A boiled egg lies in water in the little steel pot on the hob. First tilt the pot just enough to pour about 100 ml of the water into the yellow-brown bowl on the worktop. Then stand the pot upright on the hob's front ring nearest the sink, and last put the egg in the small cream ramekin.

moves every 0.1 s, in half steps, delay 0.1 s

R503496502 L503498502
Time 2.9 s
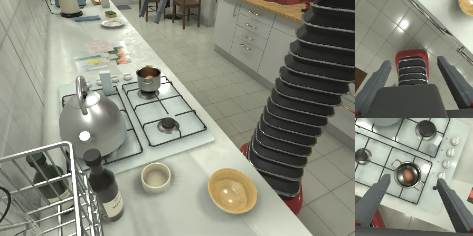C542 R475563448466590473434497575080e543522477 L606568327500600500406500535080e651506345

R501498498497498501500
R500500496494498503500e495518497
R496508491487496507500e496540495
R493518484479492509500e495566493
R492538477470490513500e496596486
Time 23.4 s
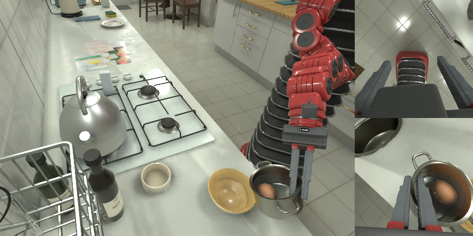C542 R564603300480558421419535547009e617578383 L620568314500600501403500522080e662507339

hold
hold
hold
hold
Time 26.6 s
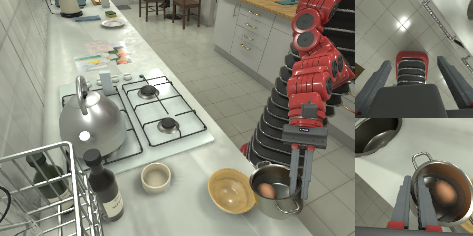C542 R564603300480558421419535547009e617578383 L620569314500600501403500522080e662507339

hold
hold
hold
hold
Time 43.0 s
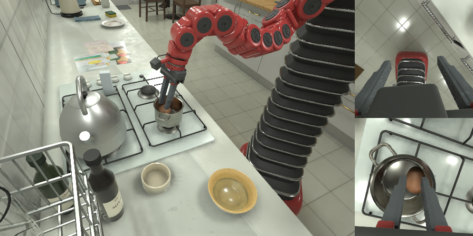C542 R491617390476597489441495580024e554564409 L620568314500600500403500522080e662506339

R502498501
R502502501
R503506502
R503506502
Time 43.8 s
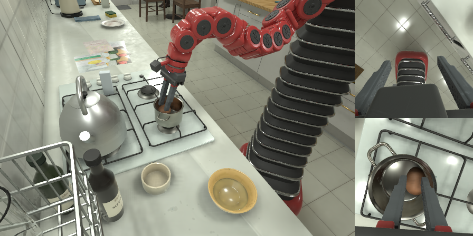C542 R491619390476596489441495580024e554565409 L620568314500600500403500522080e662506339

R503504502
R503504502
R503506502
R503496502
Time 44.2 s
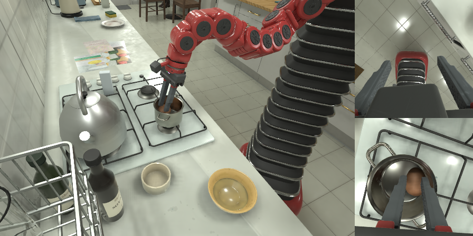C542 R491620390476596489441494580024e554565409 L620568314500600500403500522080e662506339

hold
hold
hold
hold
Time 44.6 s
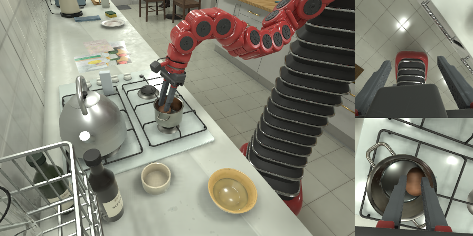C542 R491619390476596489441495580024e554565409 L620568314500600500403500522080e662506339

hold
R509496496
R514496492
R522496485
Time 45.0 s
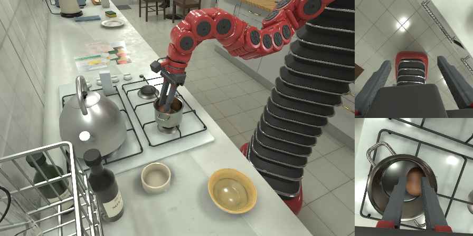C542 R491619390476596489441495580024e554565409 L620568314500600500403500522080e662506339

R526496482
R528496483
R526496482
R520492488
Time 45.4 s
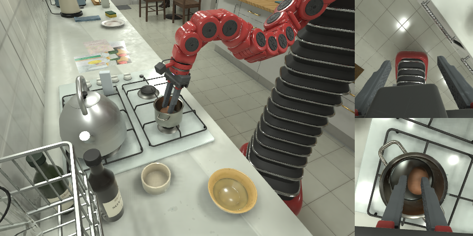C542 R495619387476596489441495580024e558566406 L620568314500600500403500522080e662506339

R513486493
R503484504497500498500
R494486510493500496528
R492492514492500493500
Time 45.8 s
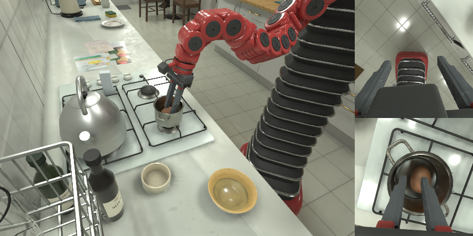C542 R496618386476596488441495580024e559565404 L620568314500600500403500522080e662506339

R494496510
R498500508496500495500
hold
R503498502
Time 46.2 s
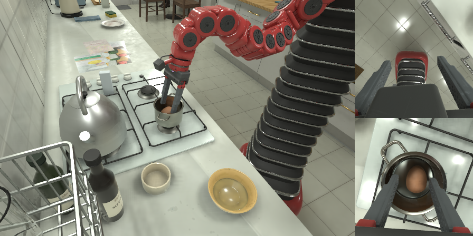C542 R495617388479597485441500580052e556564408 L620568314500600500403500522080e662506339

hold
hold
hold
hold
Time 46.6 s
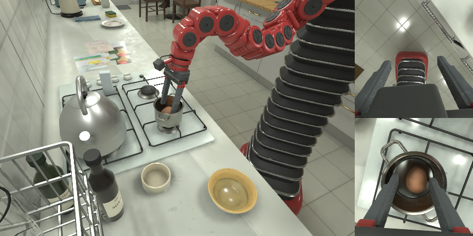C542 R495617388480597484441500581052e555564408 L620568314500600500403500522080e662506339

R506506506503498499500
R508514509505498496500
R507528508505496496500
R502536505
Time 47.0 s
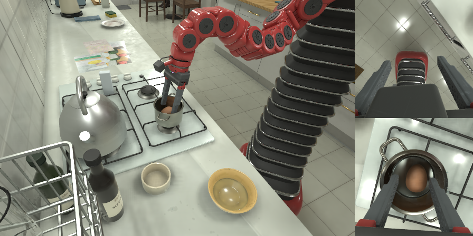C542 R496619388481597486440500580052e555565408 L620568314500600500403500522080e662506339

R499538502501498498500
R497534498
R499524497
R501514498
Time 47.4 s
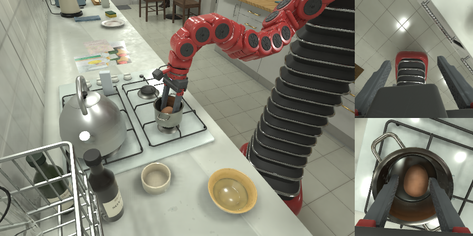C542 R495625389482598487439500579052e554568410 L620568314500600500403500522080e662506339

hold
R502500501
R502498501500500500497
hold
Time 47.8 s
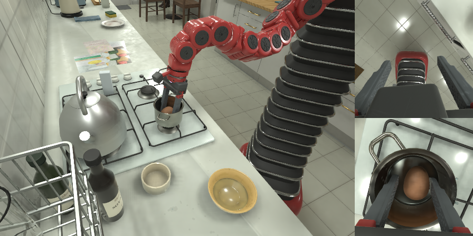C542 R495627388482597487439500579052e554569410 L620568314500600500403500522080e662506339

hold
R503496502500500500497
hold
R503496502500500500497
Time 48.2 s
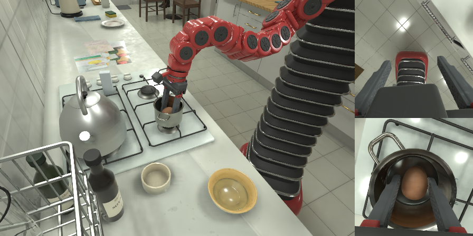C542 R495627388483598487439500579046e554569410 L620568314500600500403500522080e662506339

hold
R502498501500500500497
hold
hold
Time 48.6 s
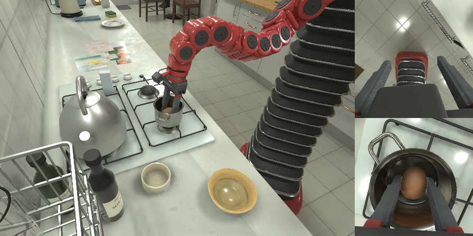C542 R495627388483598487439500579041e554569410 L620568314500600500403500522080e662506339

hold
hold
hold
hold
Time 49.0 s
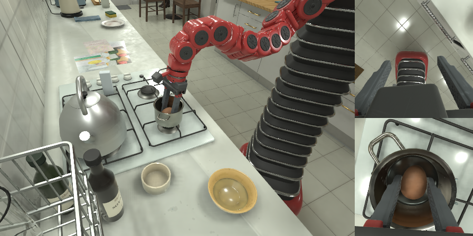C542 R495627388483598487439500579041e554569410 L620568314500600500403500522080e662506339

R505486503
R507476504
R509460505
R509452505499500502500
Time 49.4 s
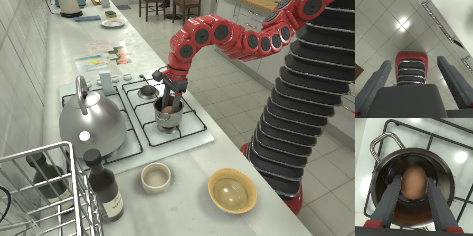C542 R495625389483598487439500579041e554568410 L620568314500600500403500522080e662506339

R507440504497500505500
R506430501495500509500e516468484
R502420497491500511500e518464485
R500416484490498513500e517460482
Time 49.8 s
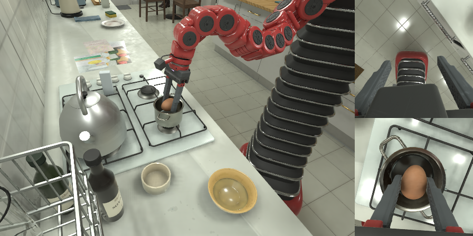C542 R496617389480597485439500579041e556565408 L620568314500600500403500522080e662506339

R493428455490494513500
R491450419491488511500
R489472386492482509500
R486482370491480508500
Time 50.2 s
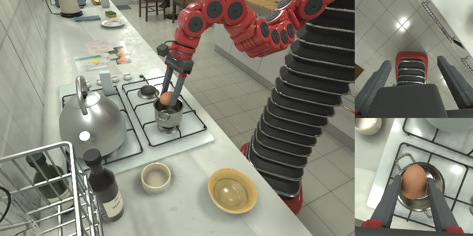C542 R495606383474594480437500578041e558559405 L620568314500600500403500522080e662506339

R486486361491480508500
R489490361492480507500
R489490361492482507500
R491494364492482507500e449458464
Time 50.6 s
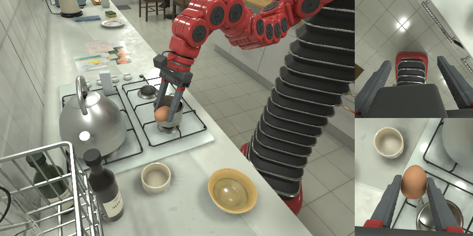C542 R492604358473592473428499569041e552555403 L620568314500600500403500522080e663506339

R492494372493484505500e460460445
R495494382493486505500e470464435
R495490408493490505500e478462446
R497488436e488468461
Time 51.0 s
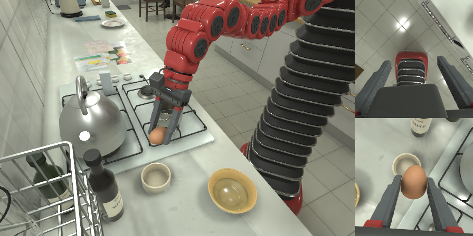C542 R490604337474591468422499562041e544548396 L620568314500600500403500522080e663506339

R500492468e497480477
hold
L503498502
L503498502
